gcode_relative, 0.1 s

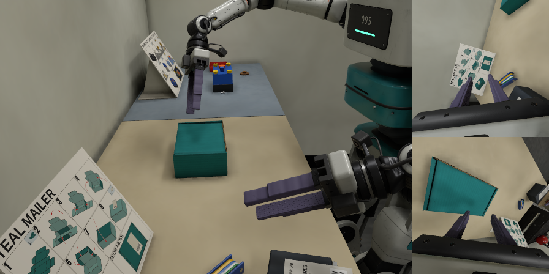R 613 -101 980, 18 51 -84, -17 86 49, 64. L 551 424 983, 88 -31 -37, -46 -33 -82, 46. Base. Camera 688 931 1358, -10 -90 -42, -99 13 -5

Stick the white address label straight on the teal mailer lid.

T2 G91 G1 X-1.2 Y2.8 Z0.0 A0.4 B-0.3 C-0.5 S46.3
